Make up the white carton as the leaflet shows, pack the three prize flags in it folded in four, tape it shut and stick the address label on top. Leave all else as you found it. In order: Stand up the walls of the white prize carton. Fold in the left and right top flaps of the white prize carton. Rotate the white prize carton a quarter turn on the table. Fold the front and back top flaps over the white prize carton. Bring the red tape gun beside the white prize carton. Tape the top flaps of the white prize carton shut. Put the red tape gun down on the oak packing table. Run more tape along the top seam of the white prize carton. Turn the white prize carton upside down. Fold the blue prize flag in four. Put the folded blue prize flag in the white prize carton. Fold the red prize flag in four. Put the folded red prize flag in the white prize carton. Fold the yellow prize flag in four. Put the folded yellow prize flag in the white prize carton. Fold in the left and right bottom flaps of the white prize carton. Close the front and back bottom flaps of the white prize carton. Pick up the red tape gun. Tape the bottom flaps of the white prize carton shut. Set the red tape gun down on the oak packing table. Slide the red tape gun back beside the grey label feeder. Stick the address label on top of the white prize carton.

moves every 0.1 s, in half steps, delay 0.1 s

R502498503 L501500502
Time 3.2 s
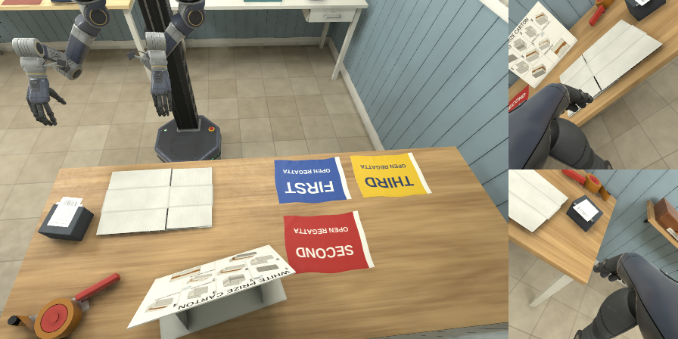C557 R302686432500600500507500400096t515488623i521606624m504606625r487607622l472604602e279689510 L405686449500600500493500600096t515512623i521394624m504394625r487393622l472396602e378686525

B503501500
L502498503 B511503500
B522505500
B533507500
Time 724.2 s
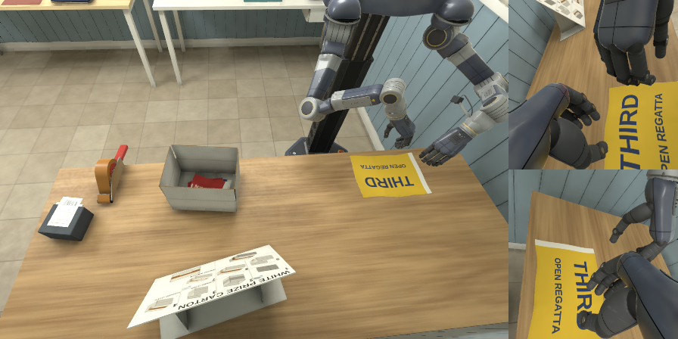C557 R642685410499599511591506459032t515524625i521570625m504570626r487571622l473572610e564679440 L670685388500599511584494554031t515476624i521430625m504430625r487430622l472428609e739654452

R520554530492470496500 L509552473491530502500
R529560525495472496500 L499558476494530502500
R536562521496474498500 L489562478494528502500
R539562518494476499500e508508511 L483564481493526500500
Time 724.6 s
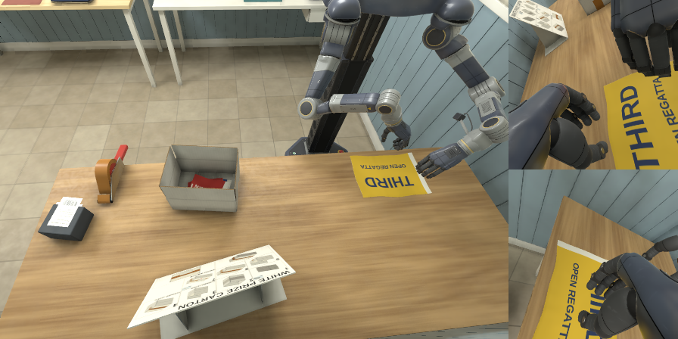C557 R648698416499600505598502481032t515524625i521570625m504570626r487571622l473572610e564685448 L671697382500600506594498533031t515476624i521430625m504430625r487430622l472428609e735658450

R540562520494476499500 L478564481493526500500
R539562521496478498500 L477564483493524500500
R536562518496478498500 L481566485494522499500
R534564515495480496500 L485568487494520499500e465508477
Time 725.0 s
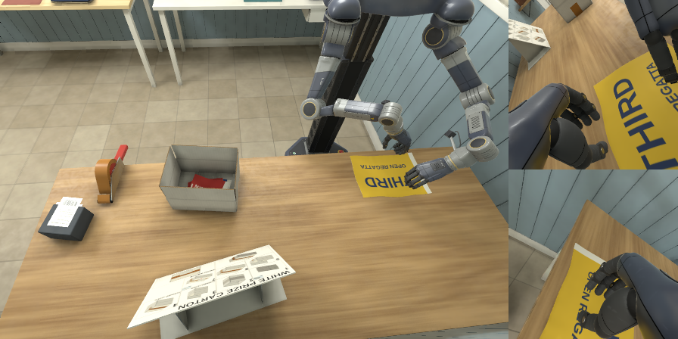C557 R657712419499600502600501499032t515524625i521570625m504570626r487571622l473572610e567687450 L666712377500600502599500514031t515476624i521430625m504430625r487430622l472428609e727662446

R526570511496488498500 L490568493496512501500
R515566506 L496564498
R505540504 L498538501
R500512503 L500510503499500498500
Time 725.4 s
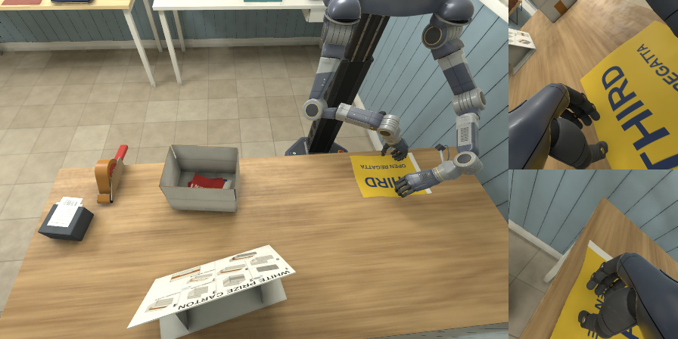C557 R662727421499600500600501507032t515524625i521570625m504570626r487571622l473572610e570689453 L665727375499600500600501507031t515476624i521430625m504430625r487430622l472428609e720665444

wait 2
L498498501
hold
R498504501 L498504501
R500514503 L500514503
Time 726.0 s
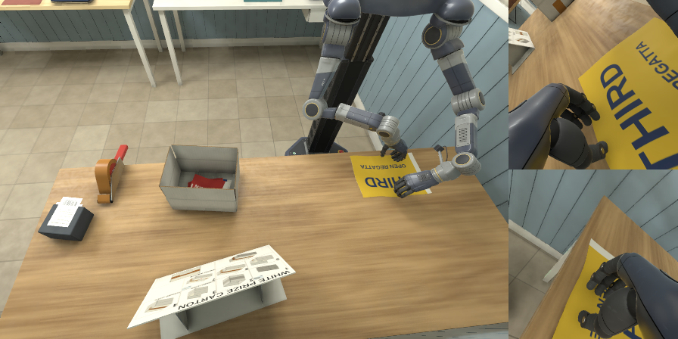C557 R662727421500600500600500507032t515524625i521570625m504570626r487571622l473572610e570690453 L665727375500600500600500507031t515476624i521430625m504430625r487430622l472428609e720666444

R500522503 L500522503
R498526501 L498524501
R498518501 L498518501
R498508501
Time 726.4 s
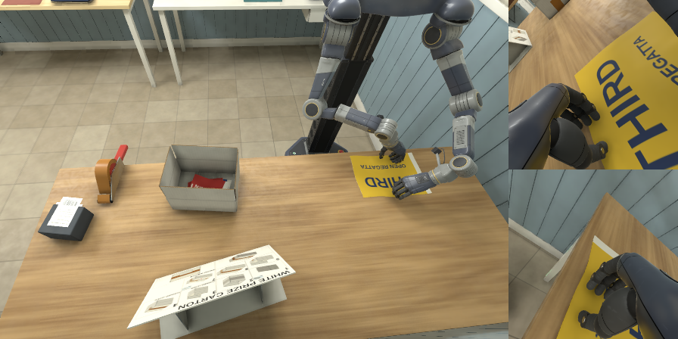C557 R662732421500600500600500507032t515524625i521570625m504570626r487571622l473572610e570690455 L665732375500600500600500506031t515476624i521430625m504430625r487430622l472428609e718668444

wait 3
L500500503
L500502503
L500504503
hold
R498502501t500506500i500496500m500495500r500495500l500495500 Lt500495500i500505500m500504500r500506500l500505500
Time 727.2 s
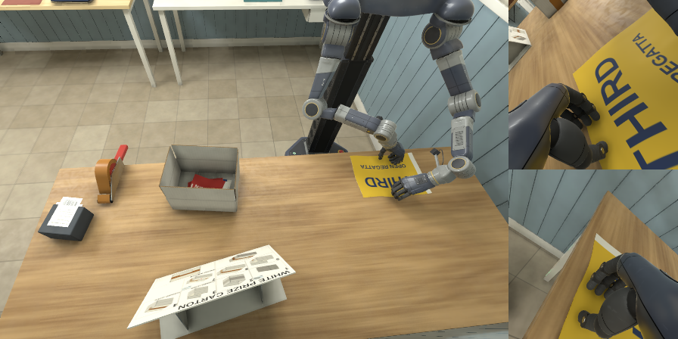C557 R662733421500600500600500507032t515524625i521570625m504570625r487571622l473572610e570691455 L665733375500600500600500507031t515477624i521430625m504430625r487430622l472428609e718668444

L500504503
Rt500506500i500496500m500494500r500495500l500495500 Lt500495500i500505500m500504500r500506500l500505500
Rt500506500i500496500m500494500r500495500l500494500 Lt500496500i500505500m500504500r500506500l500505500
R501500502i500496500m500494500r500495500l500494500 Lt500496500i500505500m500504500r500506500l500505500
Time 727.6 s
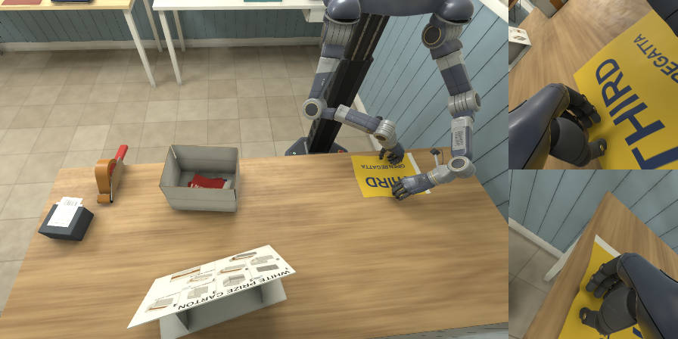C557 R662733421500600500600500507022t515529625i521566625m504564626r487565622l472566610e570691455 L665733375500600500600500507022t515472624i521435625m504434625r487436622l472433609e717668444

Rt500506499i500496500m500494499r500495500l500494500 Lt500496500i500505500m500504500r500506500l500505500
Rt500506499i500496500m500494499r500495500l500494500 Lt500496500i500506500m500504500r501506500l500505500
R498502501t500505500i500496500m500495500r500495500l500494500 Lt500496500i500506500m500504500r501506500l500505500
Rt500504500i500495500m500495500r500494500l500494500 Lt500495500i500506500m500504500r500506499l501505500
